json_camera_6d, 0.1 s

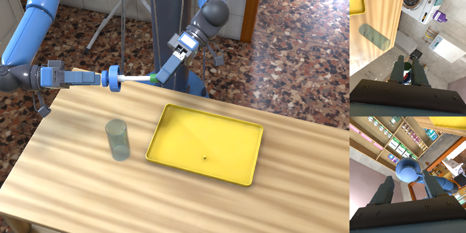R -212 -98 1100, 100 1 -1, 1 -1 100, 66. L -32 -99 1098, -62 78 -9, -1 -12 -99, 20. Camera 1097, 0 -60 -80
{"right": {"position": [-0.212, -0.098, 1.100], "rotation": [-0.006, 1.000, 0.008, 0.006, -0.008, 1.000], "gripper": 0.066}, "left": {"position": [-0.032, -0.099, 1.098], "rotation": [0.783, 0.617, -0.077, -0.006, -0.116, -0.993], "gripper": 0.020}}

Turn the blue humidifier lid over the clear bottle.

{"right": {"position": [-0.198, -0.097, 1.101], "rotation": [-0.001, 1.000, 0.010, 0.012, -0.010, 1.000], "gripper": 0.066}, "left": {"position": [-0.032, -0.099, 1.098], "rotation": [0.782, 0.618, -0.076, -0.004, -0.117, -0.993], "gripper": 0.000}}
